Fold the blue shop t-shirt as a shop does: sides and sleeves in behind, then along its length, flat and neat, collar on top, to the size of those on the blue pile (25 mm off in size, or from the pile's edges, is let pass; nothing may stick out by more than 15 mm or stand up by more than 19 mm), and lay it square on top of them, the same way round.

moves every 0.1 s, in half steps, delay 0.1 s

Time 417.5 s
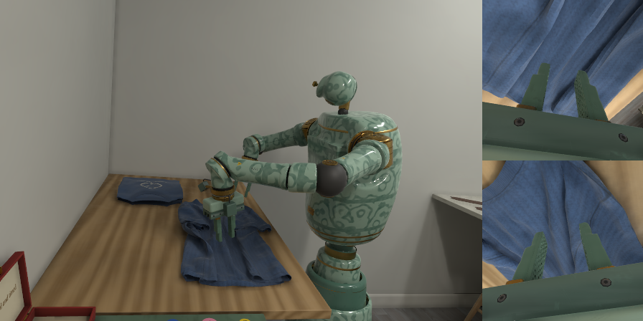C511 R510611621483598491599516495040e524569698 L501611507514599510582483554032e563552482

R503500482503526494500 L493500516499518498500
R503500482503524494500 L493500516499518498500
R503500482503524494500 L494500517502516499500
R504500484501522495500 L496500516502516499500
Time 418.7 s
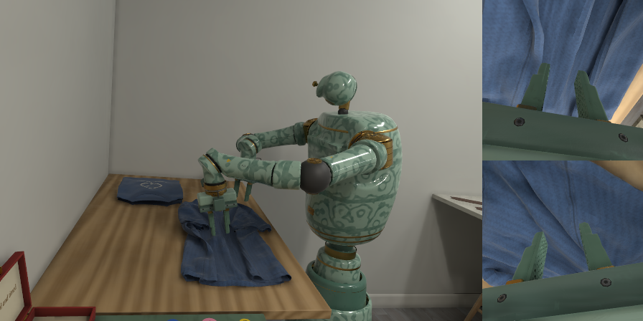C511 R511611611494600503586506449040e514564682 L497611516519598505595480523032e554553490

hold
hold
hold
R501500502 B499502500
B495509499
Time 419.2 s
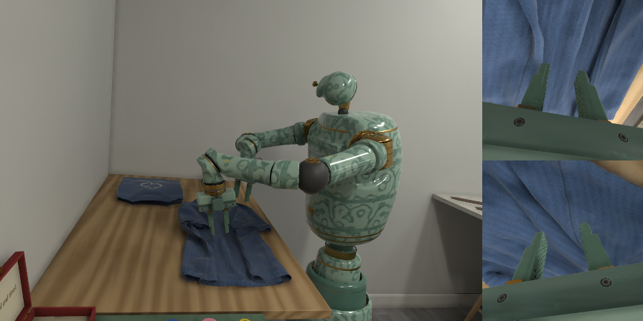C511 R512611610496600503584505446040e514563681 L496611517519598505596480521032e554553491

B489518499
B484527498
B481533497
B478538497
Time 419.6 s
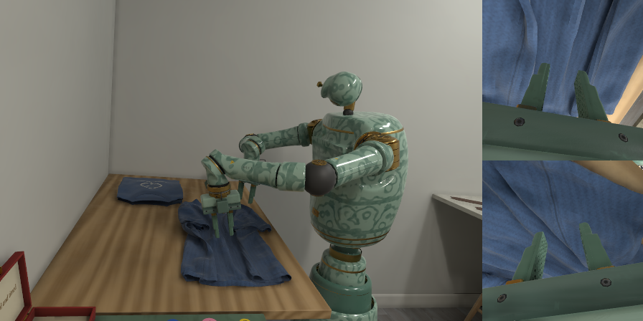C511 R517611605496600503584505446040e520563675 L501611511519598504596480521032e559553485

B476540497
B477540497
B478538497
B481533497
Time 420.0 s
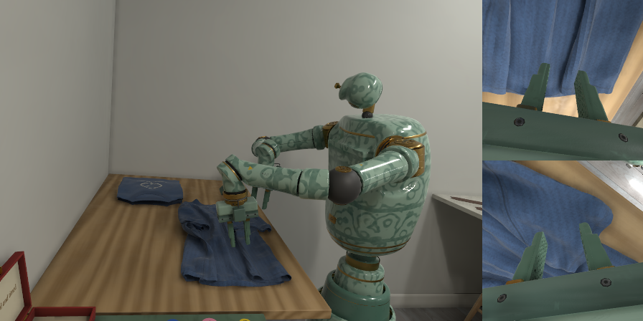C511 R531611591496600503583505445040e533563662 L514611498519598504596480520032e571553472

B485525498
B490516499
B496508500
hold
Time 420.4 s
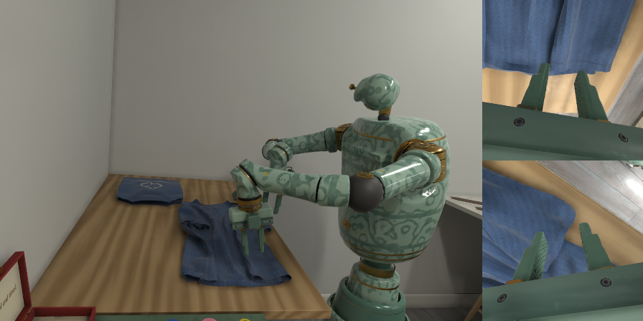C511 R539611582496600503583505445040e543563653 L522611489519598504596480519032e579553462

hold
hold
hold
hold
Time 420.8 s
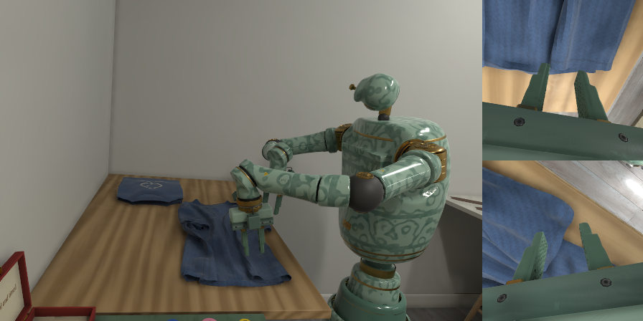C511 R539611581496600503583505445040e543563652 L522611488519598504596480519032e579553462

hold
R501512502 L501510502
R501524502 L503520501
R501532502 L501530502
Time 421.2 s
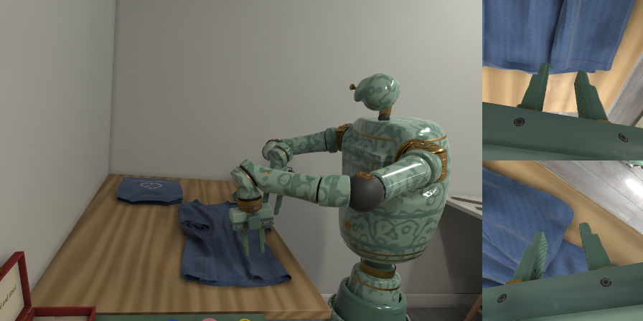C511 R539612581496600503583505445040e543564652 L522612488519598504596480519032e579554462

R503536501 L501532502
R503534501 L503532501
R501528502 L501524502
R501516502 L501514502
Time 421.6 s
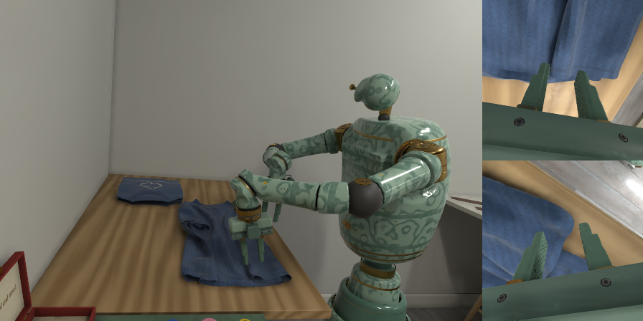C511 R539620582496600503583505445040e545569652 L522619489520598504596480519032e580558463

R501504502
hold
hold
R503500501500500500504 L502500499498500501496
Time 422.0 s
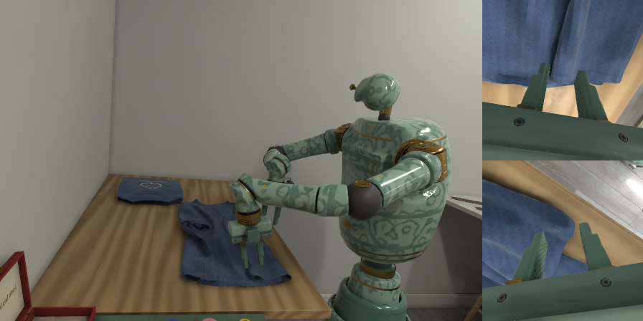C511 R539622582496600503583505445040e546570653 L522621489519598504596480519032e580559463

R502502499 L504502500499500503500
R500504500 L507504500499500505500
R500504500498500501500 L509504499500500507500
R501504502 L510504501500500507500
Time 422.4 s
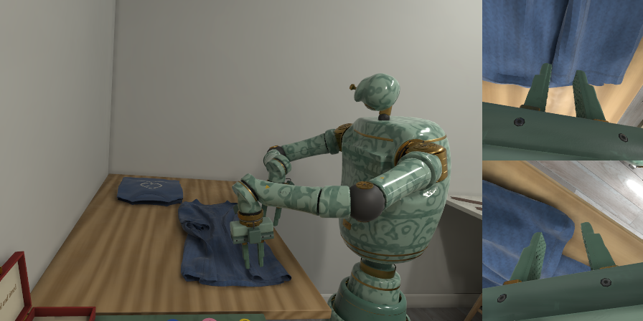C511 R539622582496600503583505445044e546571652 L523621489517599503597483519028e581559462

R503504501 L510506501497500506500
R502506499 L509506499497500506500
R502506499 L509504499500500507500
R502506499 L509504499500500507500
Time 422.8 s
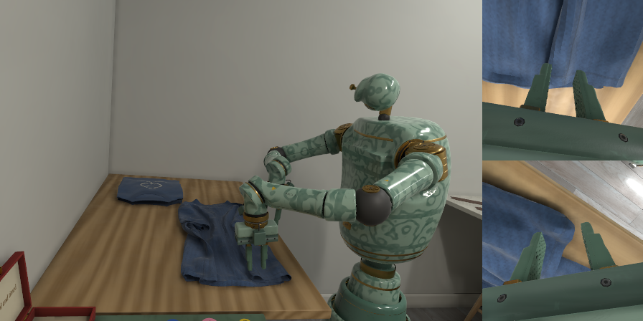C511 R540624582496600502583505444044e547572653 L525623489512599502597488519028e584560459

R500506500 L510506501498500508500
R500506500 L508506502499500510500
R501506502 L507504500499500510500
R503508501 L507504500498500508500
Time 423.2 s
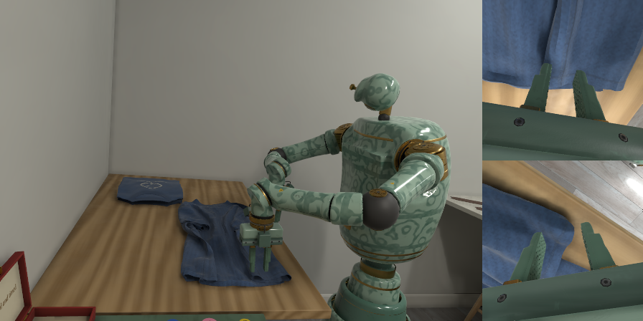C511 R539625582496600502583505444044e547573653 L527624489505600501598495520028e587561456

R501508502 L509506499498500508500
R500508500 L505508501
R500508500 L503510501
R500508500 L500510500
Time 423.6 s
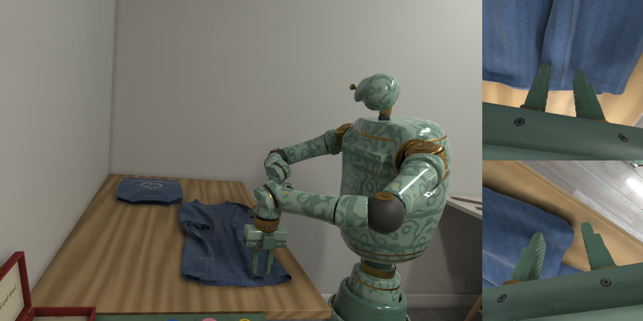C511 R540627582495600502583505444044e548574653 L528626489500600500598500520028e590562454

R500508500 L500510500
R502508499e507514500 L501510502
R503510501 L503508501
R501510502 L503504501
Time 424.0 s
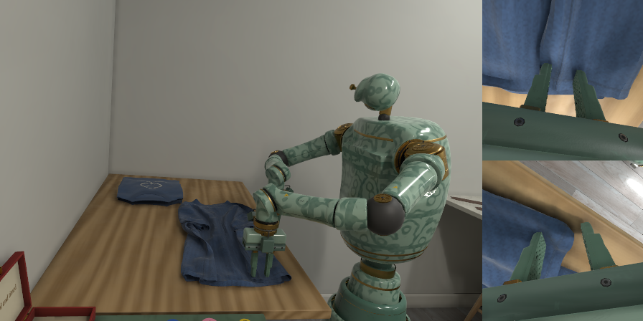C511 R540629582496600502583505444044e549576653 L528628489500600500598500520028e590564455

R501508502
L500500500
R500500500
hold
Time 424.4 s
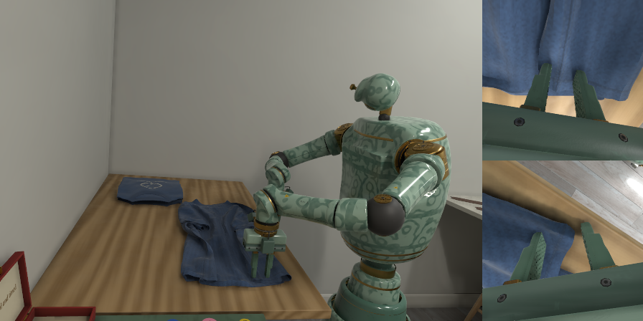C511 R540630582496600502583505444044e549577653 L528628489500600500598500520028e590564455

hold
hold
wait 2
R500500500500498500496 L500500500501500502497
R501502502502498499490 L500502500501500502494
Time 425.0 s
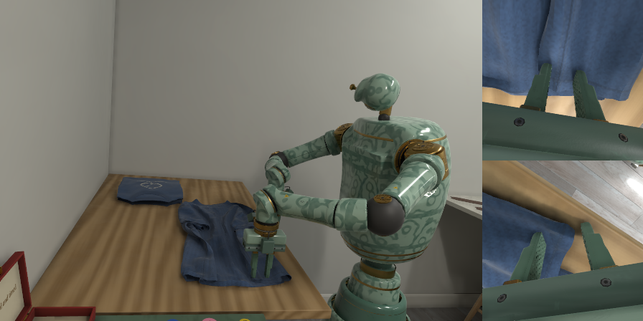C511 R539630582496600502583505445044e549577653 L528628489500600500598500520026e590564455

hold
R503502501500500500497
hold
hold
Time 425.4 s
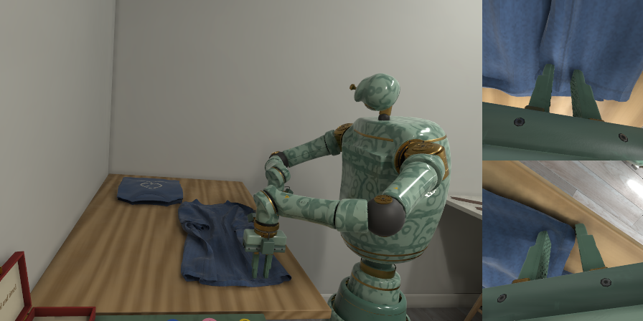C511 R539630582495600503584505445032e549577653 L528629489500600500598500520022e591564454

R502502499499500498496 L501498502500500500496
hold
hold
R501502502502500499494 L500500500500500500496
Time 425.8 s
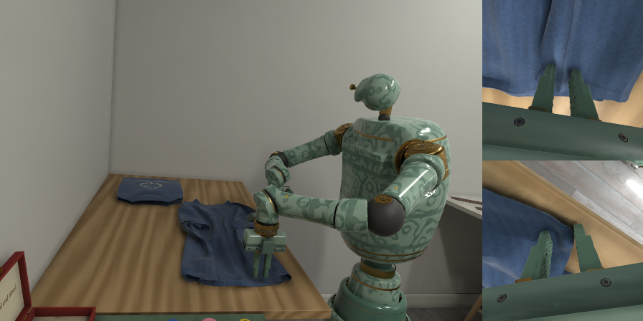C511 R539630582496600502584505445028e549577653 L528629489500600500598500520018e590564454

hold
hold
hold
R502502499499502498494 L500500500500500500496
hold
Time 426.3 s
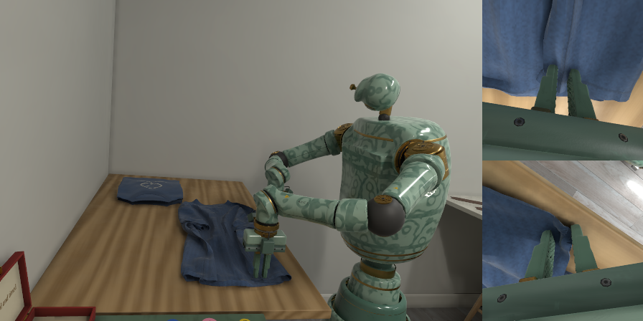C511 R539630582496600503584505445022e549577652 L528629489500600500598500520014e590564454

R503502501500500500500
hold
R503502501500500500494 L502500499500500500497
L502498499500500500506
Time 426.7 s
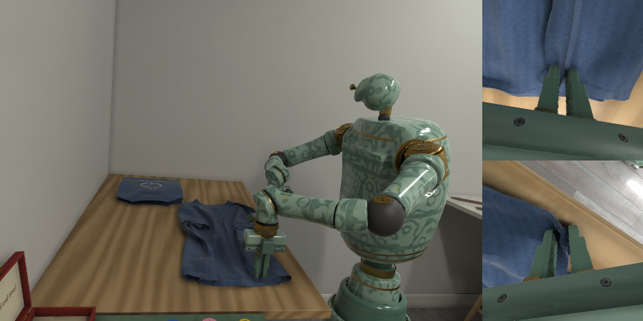C511 R539630582496600503583505445016e549577652 L528629489500600500598500520010e590564455

hold
L500500500
R502502499499500498496 L501500502500500500495
hold
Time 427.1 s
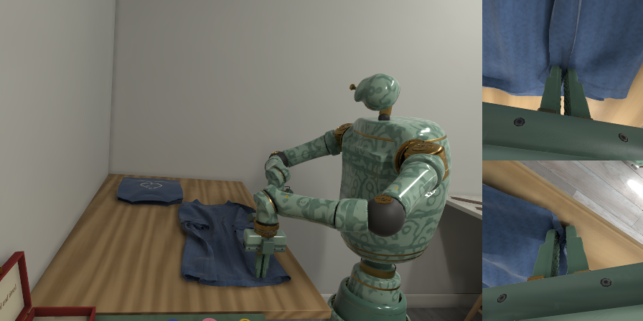C511 R539630582496600503583505445011e549577652 L528629489500600500598500520006e590564454

hold
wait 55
R501500502500498500500 L500498500
R502486503500494500500 L502488499
R502468503500488500500 L503476498
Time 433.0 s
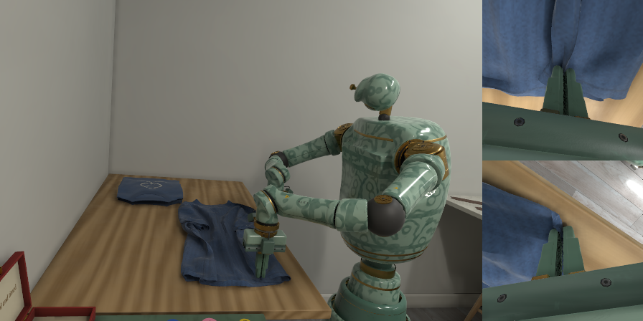C511 R539630582496600503584505445004e549576653 L528629489500600500598500520002e590564454

R502452508500484500500 L506466499
R502446511500482500500 L510464501
R503450512500482500500 L513468502
R501460513500486500500 L513474502
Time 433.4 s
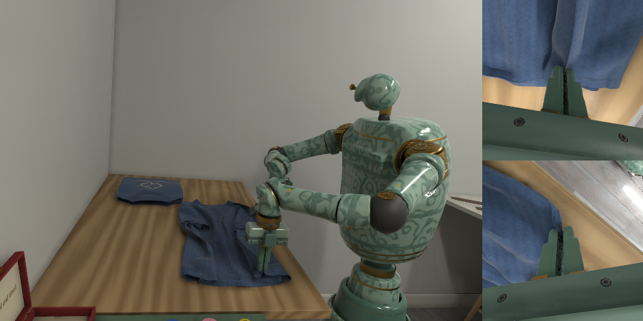C511 R540621583496600502589505455004e547571655 L529622489500600500598500520002e591561453

R502476508500492500500 L509486499
hold
hold
hold
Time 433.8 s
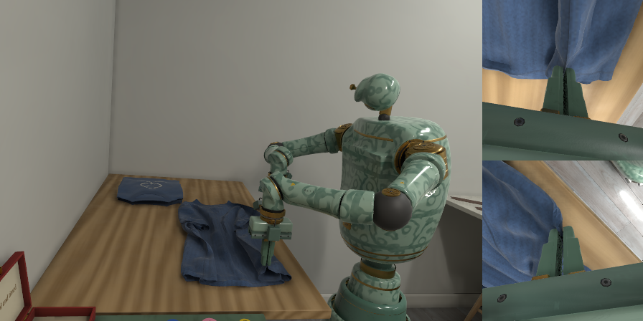C511 R540616585495600502592505461004e546567656 L531619489500600500598500520002e592559451

hold
hold
R500488507500494500500 L503494501499500503500
R500474516500488500500 L504490500
R499466522500484500500 L507488500500500504500
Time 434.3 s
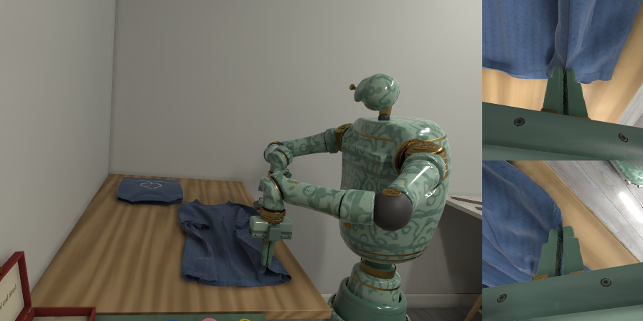C511 R540614586495600502593505464004e546566657 L531619489499600500598501520002e592559451

R500462523500482500500 L509488499500500504500
R500458528501480502500e505482525 L511488498499500505500
R499454531501478502500e507478528 L511484498499500505500
R499452533501476502500 L512484500499500505500
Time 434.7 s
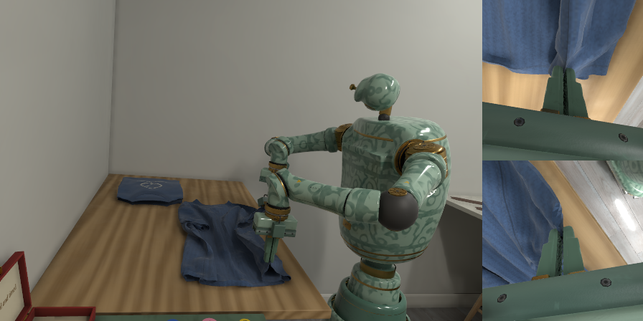C511 R540606592494600501597506477004e546562662 L532616489495600499598505519002e594558449

R497450534501476502500 L513484499499500505500
R497450534501476502500 L513486499499500505500
R495450535501476502500 L513486499499500505500
R497454534501476502500 L514488501499500505500
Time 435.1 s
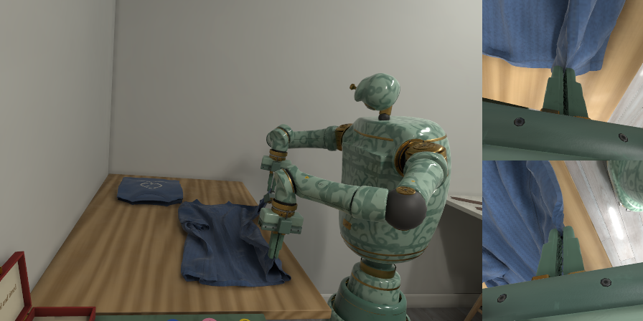C511 R539595599492600500600508495004e548555669 L535613489491600498598509519002e597556447

R496456533500478500500 L513488499499500505500
R495458531500480500500 L513490499499500505500
R495462528501480502500 L513490499500500504500
R496468525501484502500 L512492500500500504500
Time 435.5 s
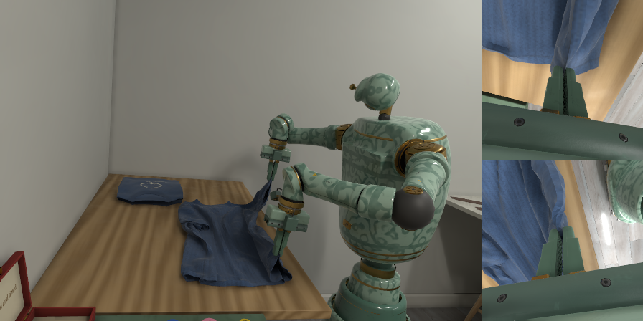C511 R537586606491600499599509512004e551549676 L538611489487599497597513519002e600555445

R498474520501488502500 L509494499
R498484513500492500500
L502498499
hold
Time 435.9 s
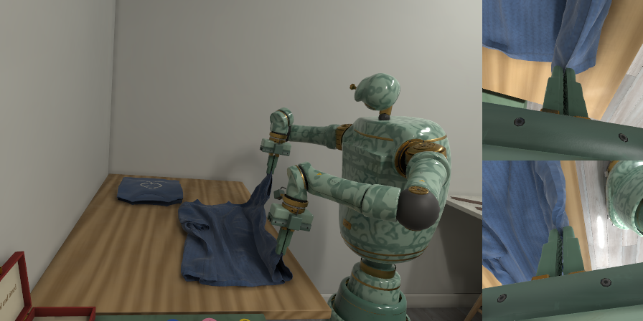C511 R537581610491600498598509520004e554546679 L539610489486599497597515519002e602555444

hold
hold
B496500500
B484500500
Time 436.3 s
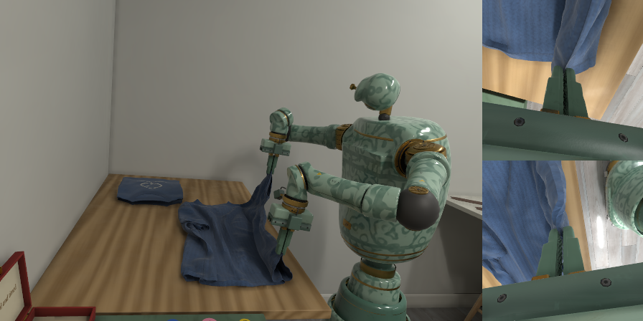C511 R537581610491600499598509520004e554546679 L539610489486599497597515519002e602555444

B468500500
L508494502499500503500 B455500500
R508494502499500503500 B449500500
R503498501 B450500500
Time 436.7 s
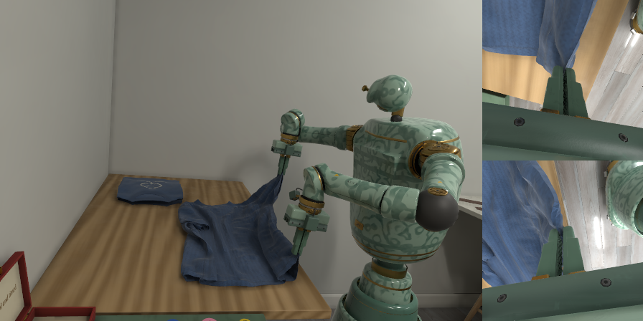C511 R552581612491600499598509520004e566546682 L554610492485599497597515519002e614555446

B458500499
B473500499
B489500500
hold
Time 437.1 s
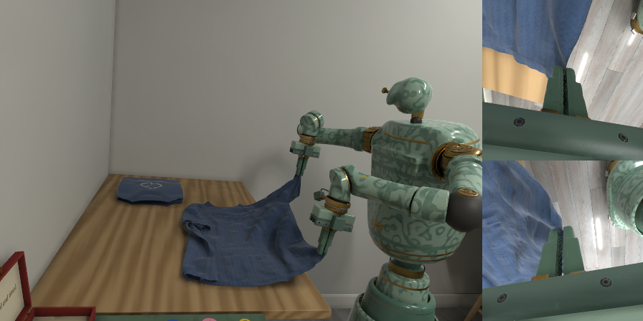C511 R568581616490599498598510520004e583546685 L570609495485599497597516519002e632555449

hold
hold
hold
hold
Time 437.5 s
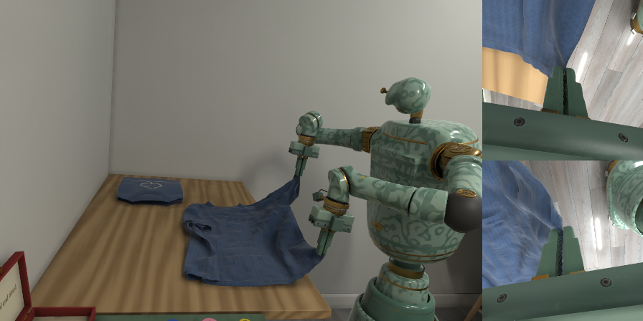C511 R566581616490600498598510520004e583546685 L569610495485599497597515519002e632555449

R500500500
hold
hold
hold
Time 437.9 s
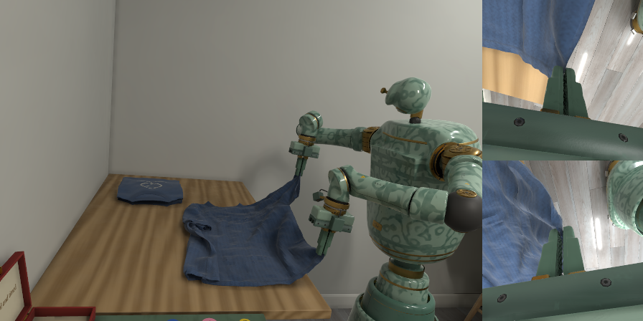C511 R566581616490600498598510520004e584546685 L569610495485599497597515519002e632555449

hold
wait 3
B503498502
B507496504
B511494507
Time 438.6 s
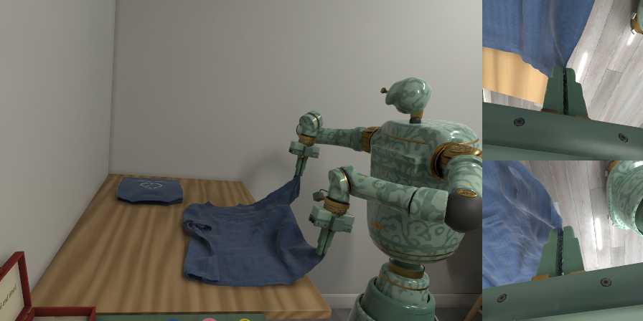C511 R566581615490600498598510520004e583546685 L569610495485599497597515519002e632555450

B514492509
B517490511
B520489513
B522488515
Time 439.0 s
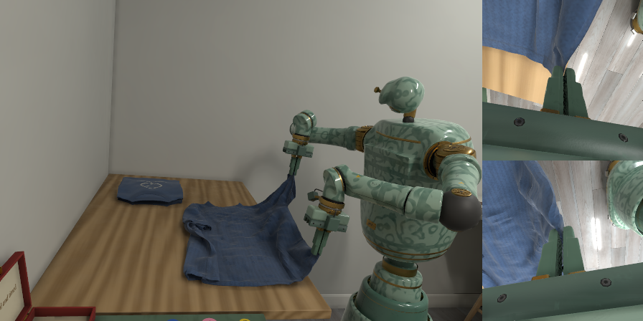C511 R559581615490600498597510522004e574546685 L564610494485599497596515522002e629555451

B524487516
B526486516
B526486516
B526486517
